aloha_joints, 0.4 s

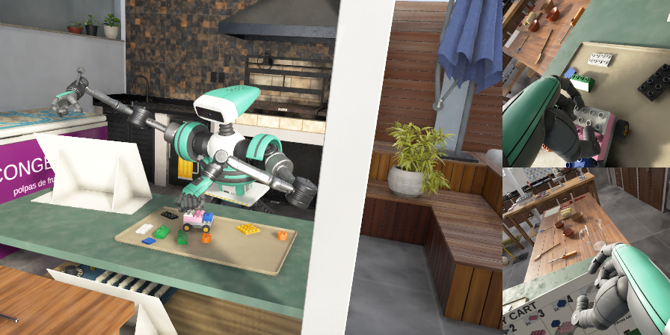R joints -16 108 55 68 136 -67 29, 580 -421 339, 20 80 -57, 97 -25 -1, 22, tips 16 21 106, 17 73 107, 6 44 74, -10 40 66, -22 39 59. L joints 75 58 -48 122 63 -82 37, 526 168 57, 1 -1 -100, -95 30 -1, 18, tips 17 -24 105, 17 -70 106, 7 -44 64, -10 -42 56, -22 -42 51. Torso joints 151. Base. Camera 1514 989 568, -83 -49 -25, -52 85 7
[1.309, 1.014, -0.830, 2.134, 1.092, -1.432, 0.653, 0.19, 0.017, -0.024, 0.105, 0.017, -0.070, 0.106, 0.007, -0.044, 0.064, -0.010, -0.042, 0.056, -0.022, -0.042, 0.051, -0.276, 1.887, 0.958, 1.189, 2.373, -1.172, 0.499, 0.23, 0.016, 0.021, 0.106, 0.017, 0.073, 0.107, 0.006, 0.044, 0.074, -0.010, 0.040, 0.066, -0.022, 0.039, 0.059, 0.151, 0.000, 0.000, 0.000]

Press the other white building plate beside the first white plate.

[1.364, 0.946, -0.833, 2.071, 1.102, -1.476, 0.628, 0.23, 0.016, -0.021, 0.106, 0.017, -0.072, 0.107, 0.006, -0.044, 0.073, -0.010, -0.041, 0.064, -0.021, -0.040, 0.057, -0.280, 1.887, 0.957, 1.189, 2.375, -1.170, 0.497, 0.24, 0.016, 0.021, 0.106, 0.017, 0.073, 0.107, 0.006, 0.044, 0.074, -0.010, 0.040, 0.066, -0.021, 0.039, 0.059, 0.151, 0.000, 0.000, 0.000]
